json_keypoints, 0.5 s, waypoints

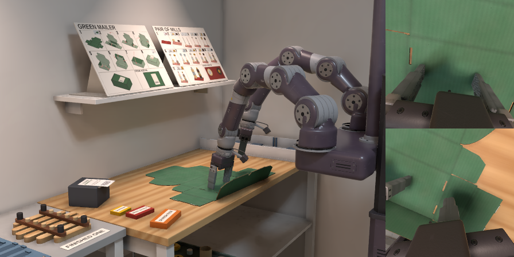R 541 -150 92, 13 18 -98, 55 -83 -8, 0. L 526 33 17, 19 0 -98, -1 -100 0, 94. Base. Camera -543 1564 574, 61 -77 -18, -79 -62 0
{"right": {"points": [526.1, -171.0, 209.1, 535.9, -141.6, 92.7, 546.8, -158.3, 91.2]}, "left": {"points": [503.6, 33.8, 134.8, 525.7, -23.5, 17.1, 527.1, 90.3, 17.0]}, "base": [0.0, 0.0, 0.000]}

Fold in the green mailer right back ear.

{"right": {"points": [575.5, -211.2, 186.6, 596.5, -193.1, 69.4, 600.9, -212.6, 68.9]}, "left": {"points": [501.8, 36.3, 120.3, 523.6, -21.6, 2.8, 524.5, 92.4, 2.1]}, "base": [-0.1, 0.0, 0.000]}
